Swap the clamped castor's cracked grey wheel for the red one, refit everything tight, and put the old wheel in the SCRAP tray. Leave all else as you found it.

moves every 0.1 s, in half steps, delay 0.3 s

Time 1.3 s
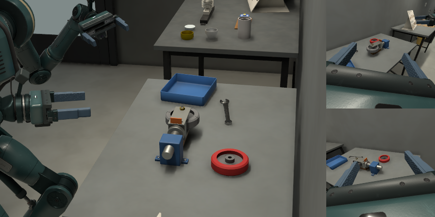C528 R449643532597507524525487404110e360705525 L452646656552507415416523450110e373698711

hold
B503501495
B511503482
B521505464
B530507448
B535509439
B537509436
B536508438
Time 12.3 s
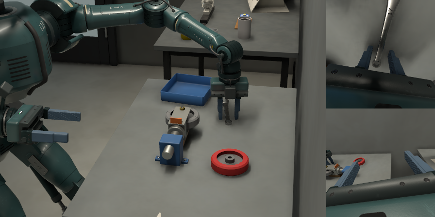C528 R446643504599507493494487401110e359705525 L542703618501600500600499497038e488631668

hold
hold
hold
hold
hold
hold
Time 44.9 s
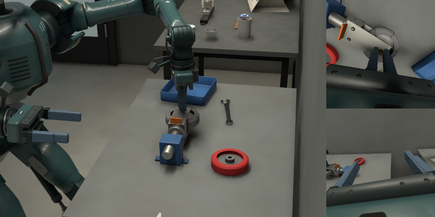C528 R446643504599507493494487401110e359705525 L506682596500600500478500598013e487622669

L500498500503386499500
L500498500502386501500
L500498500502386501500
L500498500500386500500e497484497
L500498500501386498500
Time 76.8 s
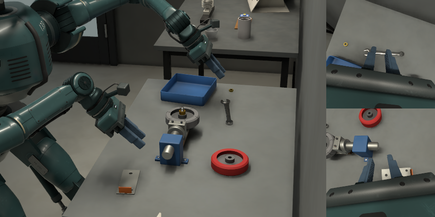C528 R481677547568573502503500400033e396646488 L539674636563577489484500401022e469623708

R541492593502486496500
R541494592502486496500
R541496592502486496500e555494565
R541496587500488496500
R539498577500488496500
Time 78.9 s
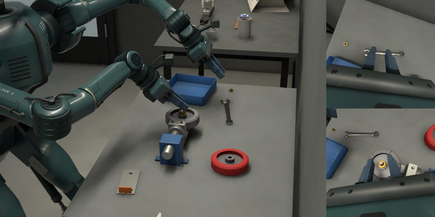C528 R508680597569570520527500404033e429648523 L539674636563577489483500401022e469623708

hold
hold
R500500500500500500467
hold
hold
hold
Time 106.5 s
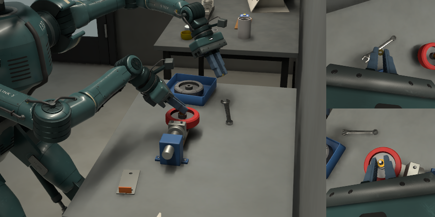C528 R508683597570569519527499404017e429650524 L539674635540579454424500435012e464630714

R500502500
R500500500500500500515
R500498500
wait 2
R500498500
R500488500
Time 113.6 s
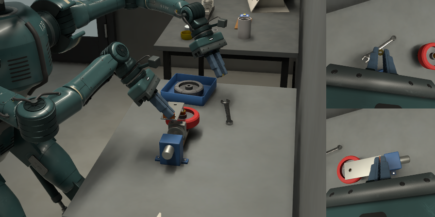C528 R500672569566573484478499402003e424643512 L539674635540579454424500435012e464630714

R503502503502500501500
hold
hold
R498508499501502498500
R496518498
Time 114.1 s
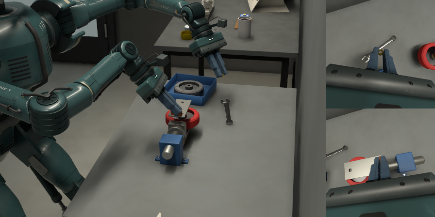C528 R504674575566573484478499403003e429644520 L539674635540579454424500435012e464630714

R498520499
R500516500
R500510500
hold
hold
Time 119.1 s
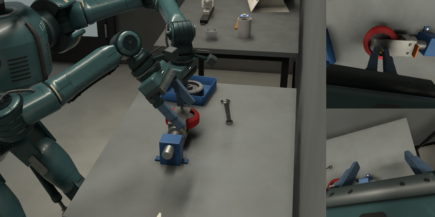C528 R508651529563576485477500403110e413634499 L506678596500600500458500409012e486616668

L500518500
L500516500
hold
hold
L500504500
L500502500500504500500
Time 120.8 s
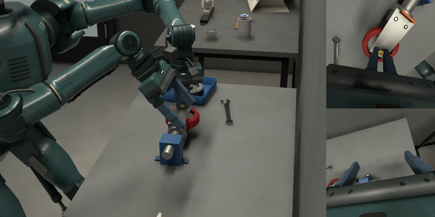C528 R508651529563576485477500403110e413634499 L506681596500600500400500498012e487620669

R502502501 L502502501500606500500
L504502502500604500500
L504502500499606502500
L504502500499606502500e501504498
L504502500498606499500
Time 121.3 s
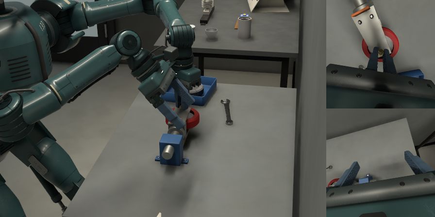C528 R508651529563576485477500403110e413634499 L506681596500600500442500581012e487621669

L504502500498604499500
L503502499498602499500
L503502499498588499500
L503502497498572499500
L503498497498552499500e499496502
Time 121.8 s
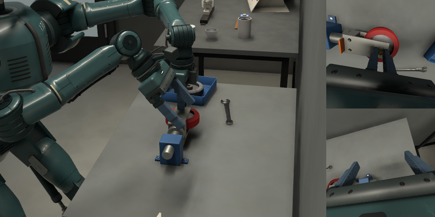C528 R508651529563576485477500403110e413634499 L506681596499600500535500594012e487623669

L503494497498536499500
L503492497498520499500
hold
hold
L503492497498496499510
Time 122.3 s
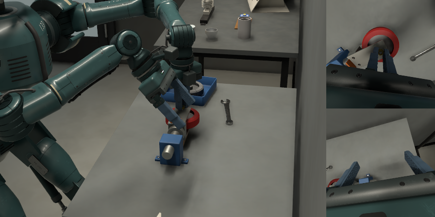C528 R508651529563576485477500403110e413634499 L506681596499600500582500557012e487624669

L503492497498490499500
L501498498500470500500
L500502500500444500500
L500502500501416498500
L500500500503398499500
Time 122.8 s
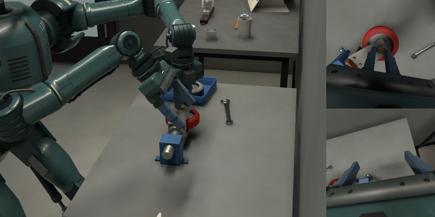C528 R508651529563576485477500403110e413634499 L506680596500600500582500557022e487624669

L498500499500390500500e499490497
L500502500500388500500
L500502500500388500500
L500502500500386500500
L500502500500388500500e498488499
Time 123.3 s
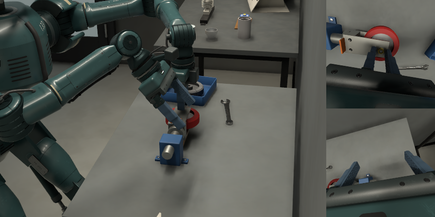C528 R508651529563576485477500403110e413634499 L506681596500600500519500598022e487623669

L500502500500388500500
L500500500501388498500
L500500500502388501500
L500500500500388500500
L500502500500386500500
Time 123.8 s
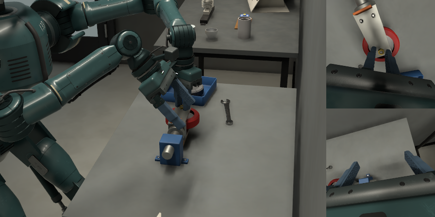C528 R508651529563576485477500403110e413634499 L506681596500600500425500566022e487621669

L500502500501386498500e498488499
L500502500503388499500
L500500500500388500500
L500500500500386500500
L500500500500388500500e497486497
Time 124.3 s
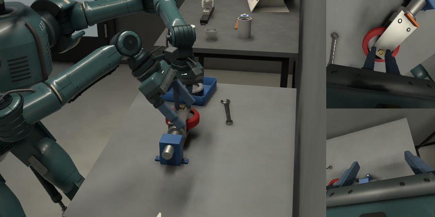C528 R508651529563576485477500403110e413634499 L506682596500600500405500469022e487619669

L500500500500388500500
L500500500500388500500
L499500502502386501500
L500500500503386499500
L501498498501390498500
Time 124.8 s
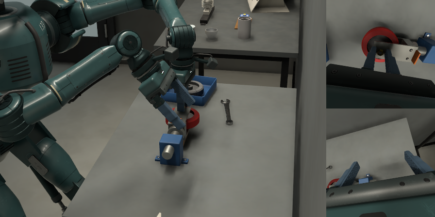C528 R508651529563576485477500403110e413634499 L506682596500600500478500402022e486616668

L500500500500406500500e497486497
L500500500500424500500
L500500500500444500500
L500500500500460500477
L500500500500478500500
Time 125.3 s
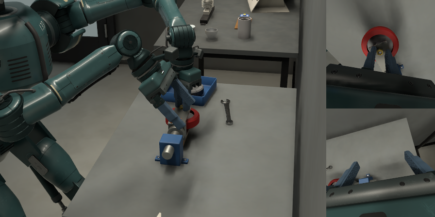C528 R508651529563576485477500403110e413634499 L506682596500600500570500429022e485614668

L500500500500494500500
L503500499500524500500
L501500498500554500500
L501500498500584500500
L501500498500606500500
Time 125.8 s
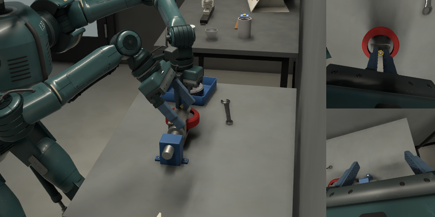C528 R508651529563576485477500403110e413634499 L506682596500600500589500454013e485612667

L501500498497614501500
L501500498497616501500e501506503
L501500498500616500500
L501500498500614500500
L501500498497612501500
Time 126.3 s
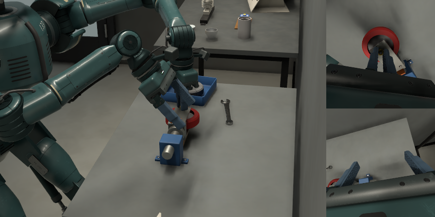C528 R508651529563576485477500403110e413634499 L506682596500600500532500405012e486616668

L501500498497612501500
L503500499498614499500
L502500501498614499500e501506503
L502500501500614500500
L502500501500614500500
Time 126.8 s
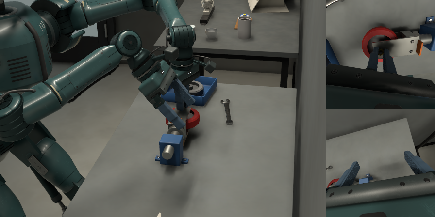C528 R508651529563576485477500403110e413634499 L506682596500600500434500425012e486618668

L503500499499614502500
L503500499499614502500
L503500499497612501500e500506504
L503500499497614501500
L503500499498614499500
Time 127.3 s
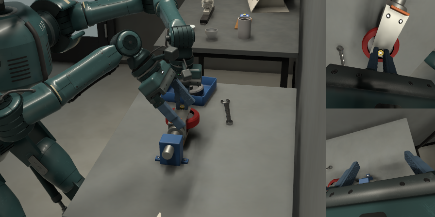C528 R508651529563576485477500403110e413634499 L506682596500600500402500520012e487620668

L503500499500612500500
L503500499500614500500e500502500
L503500499498614499500
L503500499498612499500
L503500499500610500500
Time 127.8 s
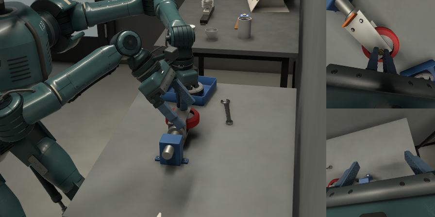C528 R508651529563576485477500403110e413634499 L506682596500600500468500595012e487623669

L503500499500596500500
L503500499498578499500
L503500499498558499500e500498500
L503500499500538500500
L503500499500520500500
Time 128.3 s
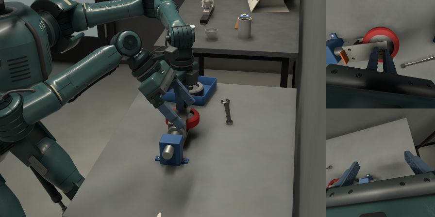C528 R508651529563576485477500403110e413634499 L506682596500600501562500578012e487624669

hold
hold
L503500499498496499510
L503500499498490499500
L501502498500470500500
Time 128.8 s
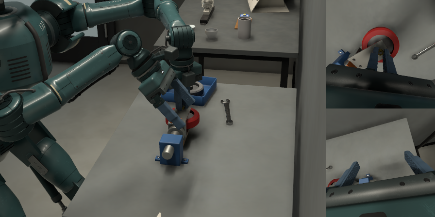C528 R508651529563576485477500403110e413634499 L506682596500600501584500554012e487624669

L500502500500444500500
L500500500500416500500
L500500500500398500500
L498500499500390500500e499488497
L500500500500388500500
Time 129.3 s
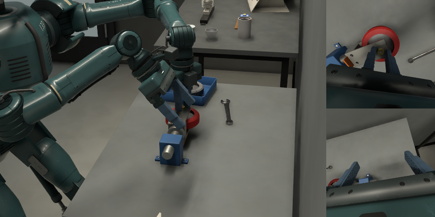C528 R508651529563576485477500403110e413634499 L506682596500600500570500572022e487624669

L500498500502388501500
L500500500502388501500
L500500500500388500500
L499500502501386498500e498488499
L499500502501386498500
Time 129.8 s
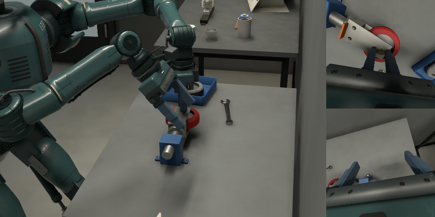C528 R508651529563576485477500403110e413634499 L506682596500600500478500598022e487622669

L500500500500388500500
L500500500500388500500
L500500500500388500500
L500500500500388500500e499490497
L500500500500388500500
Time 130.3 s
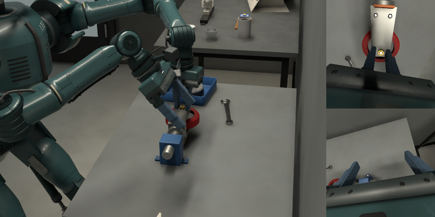C528 R508651529563576485477500403110e413634499 L506682596500600500405500530022e487621669

L501500498501388498500
L500500500503386499500
L500500500502388501500e497486497
L500500500500388500500
L500500500501386498500
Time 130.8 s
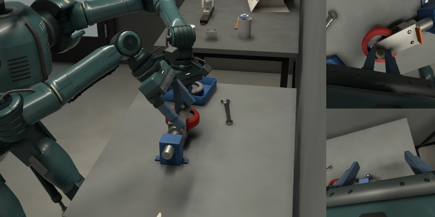C528 R508651529563576485477500403110e413634499 L506682596500600500425500433022e487619669

L500500500500386500500
L500500500500388500500
L500500500500390500500e497484497
L500500500500404500500
L500500500502422501500
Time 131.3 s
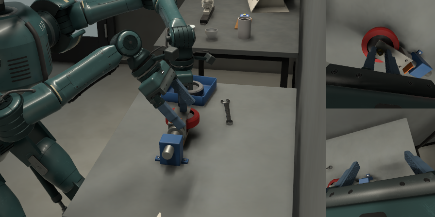C528 R508651529563576485477500403110e413634499 L506682596500600500520500402022e486616668

L500500500502444501500
L500498500500462500477
L500500500500478500500
L500500500500494500500
L500500500500524500500
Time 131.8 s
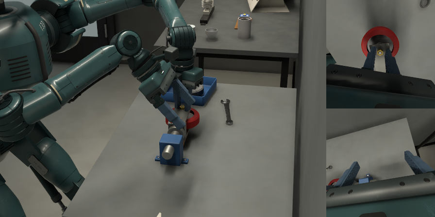C528 R508651529563576485477500403110e413634499 L506682596500600500584500446022e485613667

L500500500500556500500
L500500500500584500500
L503500499498602499500
L503500499498612499500e501508503
L503500499498614499500
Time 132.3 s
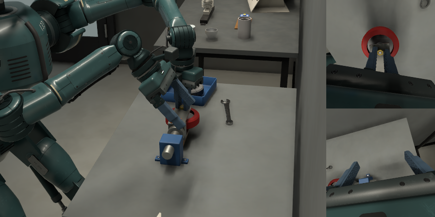C528 R508651529563576485477500403110e413634499 L506682596500600500579501438014e486614667

L503500499500614500500
L503500499500614500500
L503500499497612501500
L503500499497614501500e501506503
L503500499498614499500
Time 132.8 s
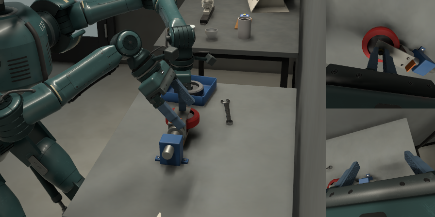C528 R508651529563576485477500403110e413634499 L506682596500600500490500400013e486617668

L503500499498614499500
L503500499498614499500
L503500499498614499500
L503500499497612501500e501506503
L503500499499614502500
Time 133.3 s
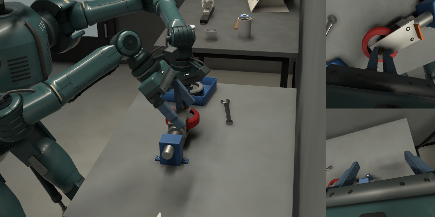C528 R508651529563576485477500403110e413634499 L506682596500600500409500459012e487619668

L503500499500614500500
L503500499498614499500
L503500499497614501500e500502500
L503502499498614499500
L503502499498614499500
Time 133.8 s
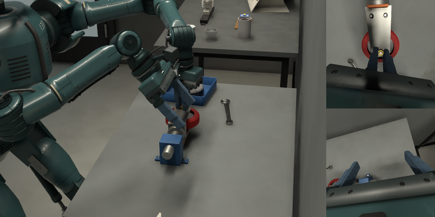C528 R508651529563576485477500403110e413634499 L506682596500600501418500558012e487622669

L503502499500614500500
L503502499500612500500
L503502499498610499500
L503502499498596499500e501500498
L503502499500578500500
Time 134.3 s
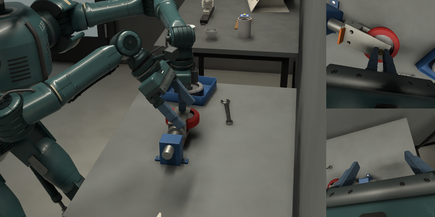C528 R508651529563576485477500403110e413634499 L506682596500600500510500600012e487623669

L503502499500558500500
L503500499500540500500
L503500499500520500500
hold
hold
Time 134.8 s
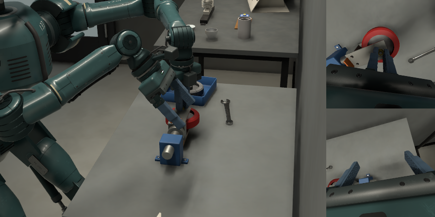C528 R508651529563576485477500403110e413634499 L506682596500600500578500562012e487624669

L503500499498498499510
L503500499498492499500
L501502498500470500500
L500502500500444500500
L500500500500418500500
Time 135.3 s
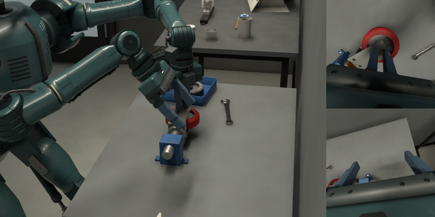C528 R508651529563576485477500403110e413634499 L506682596500600500583500555014e487624669

L500500500500398500500
L500500500502388501500e499488497
L500500500502386501500
L500498500501386498500
L500500500501388498500
